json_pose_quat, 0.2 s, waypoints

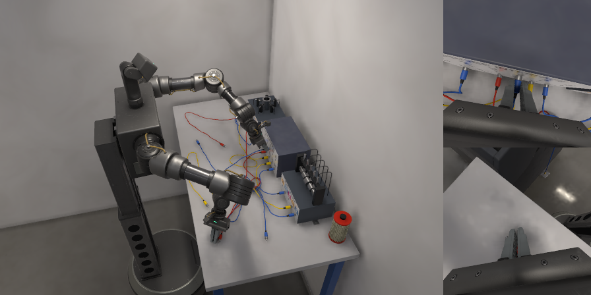R 267 -417 18, -29 -35 -89, -77 63 1, 5. L 669 4 116, 47 -2 -88, -5 -100 0, 13. Base. Camera 133 -1316 1413, 16 72 -67, 97 -25 -4
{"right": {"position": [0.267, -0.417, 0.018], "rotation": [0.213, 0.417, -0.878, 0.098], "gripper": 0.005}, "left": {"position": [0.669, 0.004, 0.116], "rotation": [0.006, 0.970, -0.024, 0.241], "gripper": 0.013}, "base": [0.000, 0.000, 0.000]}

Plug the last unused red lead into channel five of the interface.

{"right": {"position": [0.259, -0.410, 0.018], "rotation": [0.212, 0.417, -0.878, 0.098], "gripper": 0.020}, "left": {"position": [0.667, 0.005, 0.117], "rotation": [0.005, 0.970, -0.023, 0.240], "gripper": 0.000}}
